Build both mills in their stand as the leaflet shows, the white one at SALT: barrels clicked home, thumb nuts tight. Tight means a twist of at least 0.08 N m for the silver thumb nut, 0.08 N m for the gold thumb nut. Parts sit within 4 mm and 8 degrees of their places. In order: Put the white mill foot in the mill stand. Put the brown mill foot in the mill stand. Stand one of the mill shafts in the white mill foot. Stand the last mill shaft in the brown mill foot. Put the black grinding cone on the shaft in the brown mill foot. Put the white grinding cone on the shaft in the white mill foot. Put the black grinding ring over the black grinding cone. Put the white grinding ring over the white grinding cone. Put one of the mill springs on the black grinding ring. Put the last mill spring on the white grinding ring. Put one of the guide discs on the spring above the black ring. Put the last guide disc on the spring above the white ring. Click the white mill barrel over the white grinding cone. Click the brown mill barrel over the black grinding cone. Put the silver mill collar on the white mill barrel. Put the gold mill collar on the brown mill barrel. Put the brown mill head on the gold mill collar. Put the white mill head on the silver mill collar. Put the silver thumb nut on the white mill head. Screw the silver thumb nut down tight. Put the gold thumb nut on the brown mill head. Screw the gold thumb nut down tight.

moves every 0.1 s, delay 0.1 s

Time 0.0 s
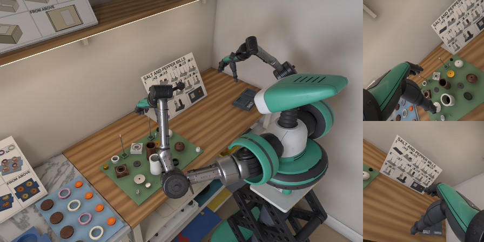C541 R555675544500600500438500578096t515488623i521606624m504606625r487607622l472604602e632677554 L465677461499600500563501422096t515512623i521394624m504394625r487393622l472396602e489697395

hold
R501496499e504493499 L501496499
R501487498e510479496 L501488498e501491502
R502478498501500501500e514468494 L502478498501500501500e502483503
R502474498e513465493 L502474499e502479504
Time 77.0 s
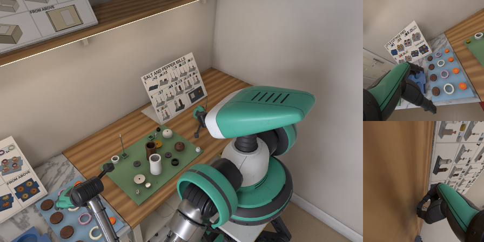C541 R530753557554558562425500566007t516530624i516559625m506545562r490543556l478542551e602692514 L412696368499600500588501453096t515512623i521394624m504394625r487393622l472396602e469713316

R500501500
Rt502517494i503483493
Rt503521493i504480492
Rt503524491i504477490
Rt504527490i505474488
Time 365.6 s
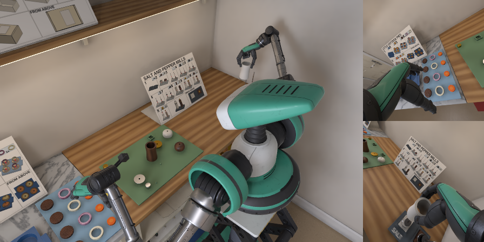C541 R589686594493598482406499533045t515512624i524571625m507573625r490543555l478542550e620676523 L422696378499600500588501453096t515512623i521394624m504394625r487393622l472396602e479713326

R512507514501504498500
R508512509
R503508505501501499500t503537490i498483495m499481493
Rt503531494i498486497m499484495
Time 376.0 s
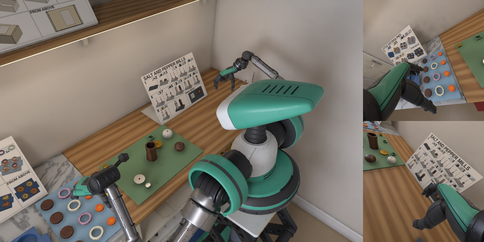C541 R555711570496598483402500520075t515502625i523591626m507592626r490540566l479539559e633688516 L422696378499600500588501453096t515512623i521394624m504394625r487393622l472396602e479713326

R454494469499494501500
R455495468499495500500
R455496468499496500500
R455498466500496500500
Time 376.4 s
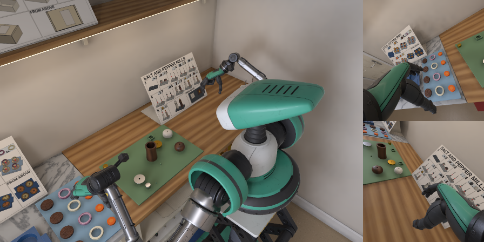C541 R536709557498598482401500511075t515502625i523591626m507592626r490540566l479539559e623694520 L422696378499600500588501453096t515512623i521394624m504394625r487393622l472396602e479713326

R456499465500497501500
R457500464500498501500
R458502464499499501500
R459503463e473506502
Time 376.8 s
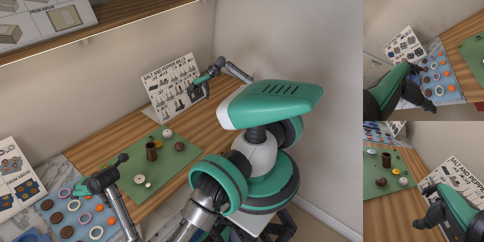C541 R517708542499598482400500507075t515502625i523591626m507592626r490540566l479539559e610699522 L422696378499600500588501453096t515512623i521394624m504394625r487393622l472396602e479713326

R460505462
R460506461500501500500
R461507460499502500500
R463508459499502500500
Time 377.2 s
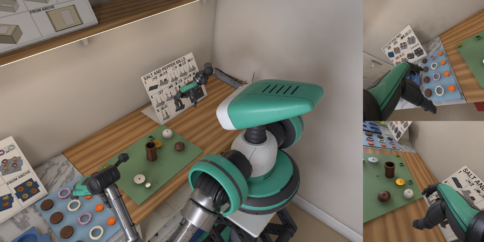C541 R500710526499598481400500507075t515502625i523591626m506592626r490540566l479539559e598702522 L422696378499600500588501453096t515512623i521394624m504394625r487393622l472396602e479713326

R464510459500503500500
R464511458500504501500
R465511458500504501500
R466511458500504501500
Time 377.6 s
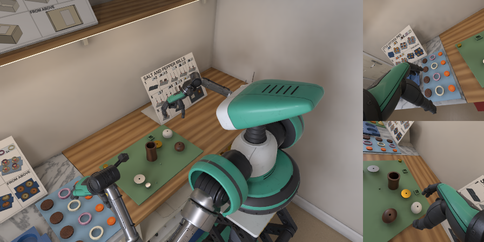C541 R484715509498598480401500511075t515502625i523591626m506592626r490540566l479539559e585705520 L422696378499600500588501453096t515512623i521394624m504394625r487393622l472396602e479713326

R466512458500505500500
R466513458500505500500
R466512459500505500500
R468511460500504501500
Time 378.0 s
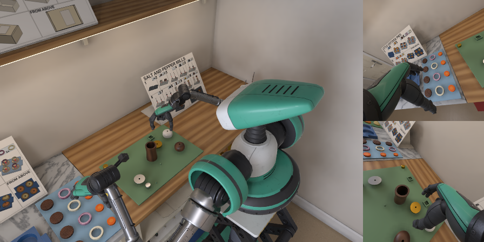C541 R470720491497598480402501518075t515502625i523591626m506592626r490540566l479539559e571708514 L422696378499600500588501453096t515512623i521394624m504394625r487393622l472396602e479713326

R474509468500503501500e475500486
R482506478500503501500
R491503490
R498501497
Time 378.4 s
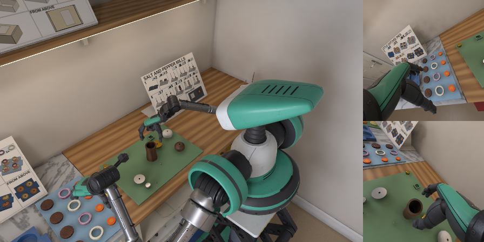C541 R458724478496598480403500523075t515502625i523591626m506592626r490540566l479539559e559708508 L422696378499600500588501453096t515512623i521394624m504394625r487393622l472396602e479713326

hold
hold
hold
R500507498
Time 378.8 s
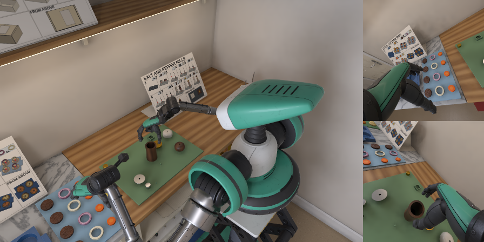C541 R458724477495598480403500523075t515502625i523591626m507592626r490540566l479539559e559709507 L422696378499600500588501453096t515512623i521394624m504394625r487393622l472396602e479713326

R500515495
R500518495
R500517496
R500514498
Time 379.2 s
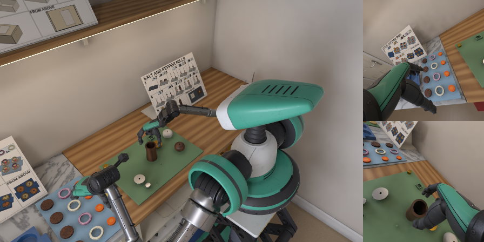C541 R458729475495598480403500523075t515502625i523591626m506592626r490540566l479539559e560711506 L422696378499600500588501453096t515512623i521394624m504394625r487393622l472396602e479713326

R500511499
hold
R501502500
hold
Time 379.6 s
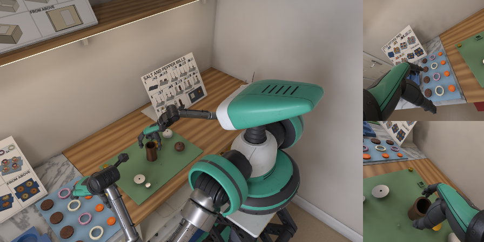C541 R458734475495598480403500523075t515502625i523591626m506592626r490540566l479539559e561713506 L422696378499600500588501453096t515512623i521394624m504394625r487393622l472396602e479713326

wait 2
Rt500504500i500496500m500495500
hold
Rt500504500i500496500m500495500
Rt500504500i500496500m500495500
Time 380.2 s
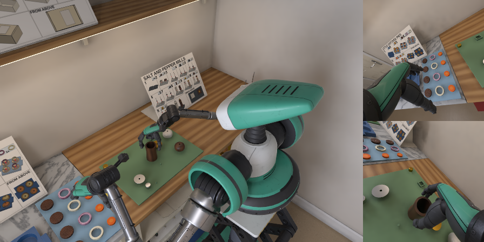C541 R458734475495598480403500523069t515504625i523588626m506588626r490540566l479539559e561713506 L422696378499600500588501453096t515512623i521394624m504394625r487393622l472396602e479713326

Rt500504500i500496500m500495500
Rt499504500i500496500m500495500
Rt499504500i500496500m500495500
Rt500504500i500496500m500494500
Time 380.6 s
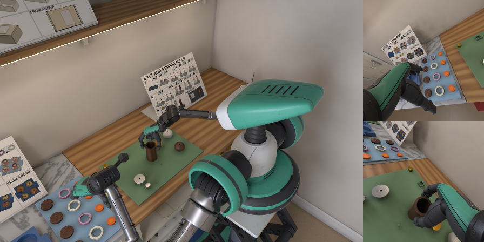C541 R458734475495598480403500523059t515509625i523584626m506583626r490540566l479539559e561713506 L422696378499600500588501453096t515512623i521394624m504394625r487393622l472396602e479713326

Rt500504500i500495500m500494500
Rt500504500i500495500m500494500
Rt500499500i500495500m500499500
Ri500495500m500500499
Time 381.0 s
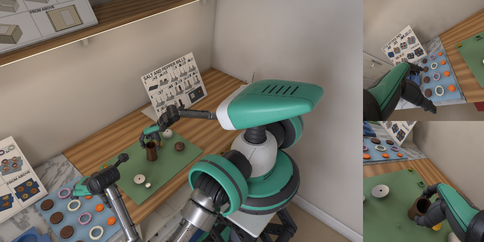C541 R458734475495598480403500523050t515512625i523578626m506577626r490540566l479539559e561713506 L422696378499600500588501453096t515512623i521394624m504394625r487393622l472396602e479713326

Ri500494500
Rt500502500i500499500m500498500
R500498500t501516498i500494498m500492498r500500499l500500499
R500495500t502531494i499488497m499486496r500500497l501500497
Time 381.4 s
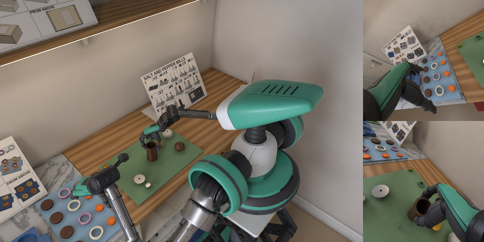C541 R458734475495598480403500523050t515510625i524574626m506577625r490540566l479539559e561713506 L422696378499600500588501453096t515512623i521394624m504394625r487393622l472396602e479713326

R500491500t503539490i498482496m499482494
R500486500r500500497l501501497
R500482500t503538489i498480495m500480493r500500497l501500497
R500478500m500480494r500500497l500500498
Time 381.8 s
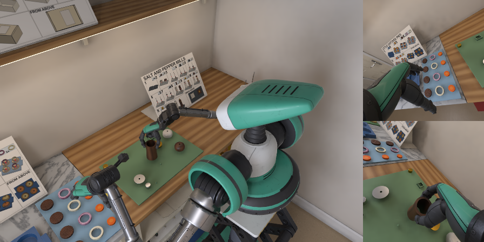C541 R458731475495598480403500523045t515514624i524574625m506575625r490540563l479539557e560712506 L422696378499600500588501453096t515512623i521394624m504394625r487393622l472396602e479713326

R500481500r500500497l500500498
hold
Rt503535491i498482496m499481494r500501497l500501498
Rt502527495i498486497m500485496l500501498
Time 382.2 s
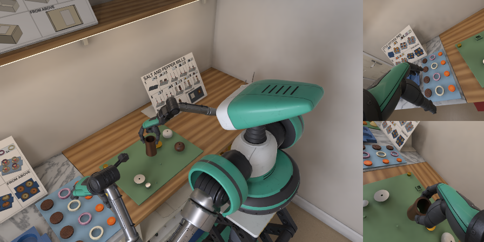C541 R458724475495598480403500523045t515514624i524573625m506575625r490540559l479540554e558709507 L422696378499600500588501453096t515512623i521394624m504394625r487393622l472396602e479713326

hold
R502494502r499501499l500501499
R504484506500502500500t502528494
R511479517500507500500
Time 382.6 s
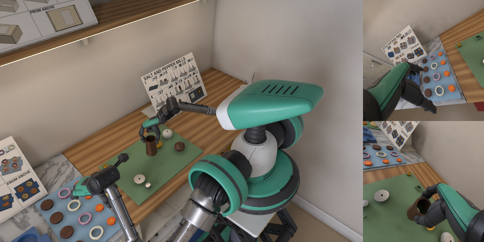C541 R458722476495598480403500524045t515513625i524573625m507575626r490541557l478541552e558709507 L422696378499600500588501453096t515512623i521394624m504394625r487393622l472396602e479713326

R521482531500512499500t502530493m499485495r500501499l500501499
R528486542500516499500t502534492i498484496m499483494e526495518
R531488546500518500500t503537490i498482495m499481493r500502499e530495518
R531488546500518500500t503539489i498481495e529495516
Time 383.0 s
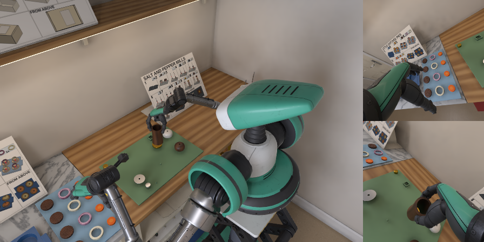C541 R467715489492598481409500541045t515513624i524573625m506574625r490542556l478542551e564706512 L422696378499600500588501453096t515512623i521394624m504394625r487393622l472396602e479713326

R531488545500518499500
R530488545501518499500
R530488545501517499500
R530488545500517499500
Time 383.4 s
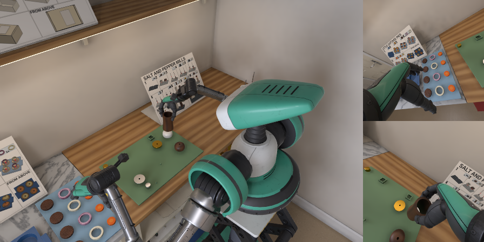C541 R479710508487598484423500564045t515514624i524573625m506574625r490543556l478542550e576705518 L422696378499600500588501453096t515512623i521394624m504394625r487393622l472396602e479713326

R531488545500518499500t503536491i498483496m500482494
R531489545501518499500t503537490
R531489544501518499500t503539489i497481495m499481493
R532489543500518499500e523489506
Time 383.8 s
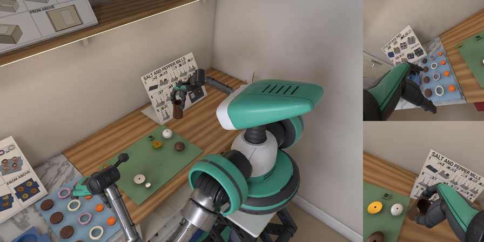C541 R492705528484598488442500581045t515514625i524573625m507574625r490543556l478542550e587702521 L422696378499600500588501453096t515512623i521394624m504394625r487393622l472396602e479713326

R534488542500518499500t503535491i497483496m499483494
R536488542501518500500t502528494i499487497m500486496
R537490540501519499500
R538490539500519499500
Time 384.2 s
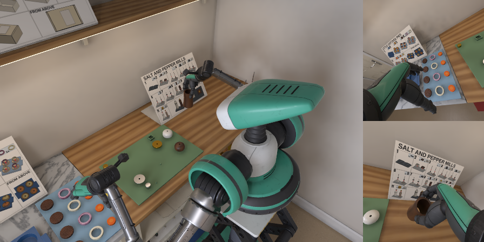C541 R507701546482598493465500594045t515513625i524573625m506574625r490543556l478542550e596698523 L422696378499600500588501453096t515512623i521394624m504394625r487393622l472396602e479713326

R539489537500518499500t502532492i498485496m500484495
R541490536501518499500t502530493m500485495
R542490535501519499500
R543490533500519499500e521489500
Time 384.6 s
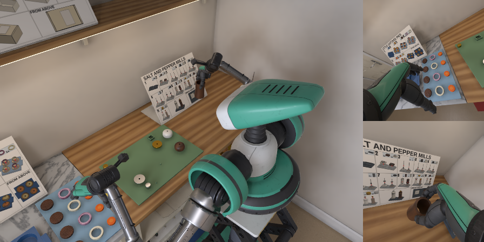C541 R523697562481598498492500600045t515513624i524573625m506575625r490543556l478542550e605695524 L422696378499600500588501453096t515512623i521394624m504394625r487393622l472396602e479713326

R544491531500519499500t502534491i498484496m500483494e522489499
R546491530500519499500t502537490i498482496m500482494
R547491528500519499500t503539489i498481495m500481493
R547491527501518499500
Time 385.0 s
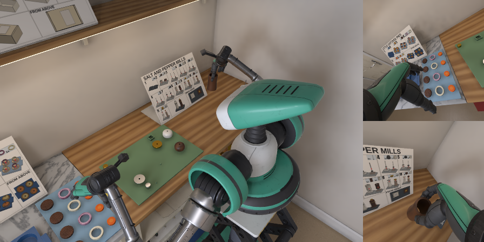C541 R542693575482598503519501598045t515514624i524573625m506574625r490543556l478542550e613691524 L422696378499600500588501453096t515512623i521394624m504394625r487393622l472396602e479713326

R548492525501518499500
R549493524500518500500t502535491i498483496m499483494
R550493523500518500500t502532493i498485497m499484495
R550493522500518499500t501528494i498487497m500486496
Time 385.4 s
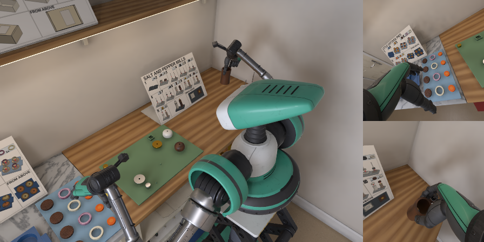C541 R562690586483598508544501590045t515514624i524573625m506574625r490543556l478542550e621687522 L422696378499600500588501453096t515512623i521394624m504394625r487393622l472396602e479713326

R550493522500518499500
R549493522500518499500t502532493i498485496m500484495e510490497
R550492522500519499500t502530493m499485495
R550493522500519499500t502532492m499484494
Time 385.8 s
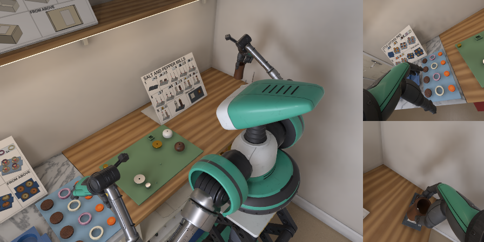C541 R584687596487598511566500575045t515513624i524573625m507575626r490543556l478542550e626684520 L422696378499600500588501453096t515512623i521394624m504394625r487393622l472396602e479713326

R550493522500518499500t503536491i498483496m499482494
R549494522501518499500t503539489i498481495m500481493
R548495521501518499500
R539501517500514499500
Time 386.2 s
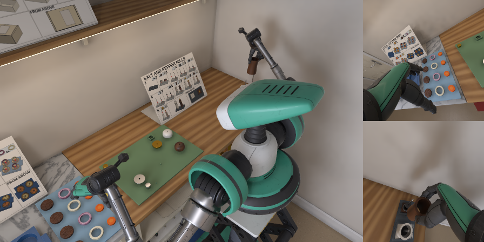C541 R605684605490599514584501555045t515513624i524573625m506574625r490543556l478542550e626681521 L422696378499600500588501453096t515512623i521394624m504394625r487393622l472396602e479713326

R523510511500508499500
R510513505501504499500
Rt503536491i498483496m499483494
R500501500t502528494i498487497m500486496
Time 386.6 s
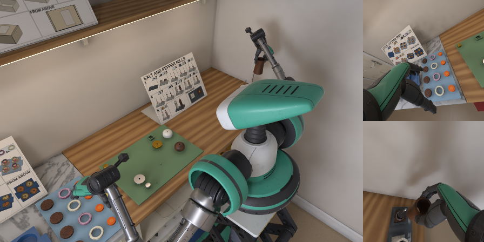C541 R614688609492599515589500545045t515513624i524573625m507574625r490543556l478542550e625681521 L422696378499600500588501453096t515512623i521394624m504394625r487393622l472396602e479713326

hold
hold
hold
R497500507
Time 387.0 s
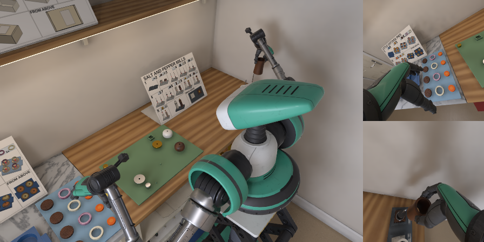C541 R614688610493599515589500545045t515513624i524573625m507575625r490543556l478542550e625681521 L422696378499600500588501453096t515512623i521394624m504394625r487393622l472396602e479713326

R493501515499500500500
R490501518t503530493i498486497m499485495
R491502517499500500500t503534492i498484496m499483494
R495507510t503537490i497482495m499482493
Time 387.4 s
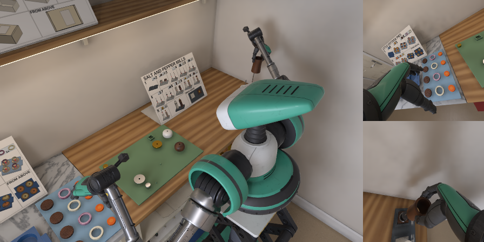C541 R611689615492599514589501545045t515513624i524573625m507575625r490543556l478542550e618680524 L422696378499600500588501453096t515512623i521394624m504394625r487393622l472396602e479713326

R498514503t503539489i497481495m499481493
R501523500t503536491i498483496m499482494
R500530501t503537490i498482496
R500534501t503536491i498483496m500483494
